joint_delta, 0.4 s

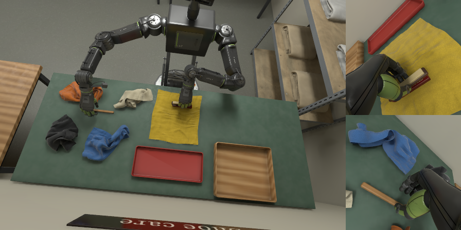R joints 73 66 -59 68 78 -65 -1, 574 -511 45, -2 0 -100, 100 0 -2, 31, tips 15 24 124, 21 69 125, 4 71 125, -12 70 122, -27 72 110. L joints 79 19 -73 111 47 -100 78, 466 -2 55, -1 0 -100, -100 6 0, 11, tips 16 -33 125, 21 -59 125, 4 -59 125, -12 -57 121, -27 -57 109. Torso joints 328. Base. Camera 899 -91 1005, -34 4 -94, -9 99 8

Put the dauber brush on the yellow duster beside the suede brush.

R462505498507502538503498t500500500i500500500m500498500r500499500l500499500 L486512492506486512499489t501487496i500509497m499504499r499501499l500500500 B500500500
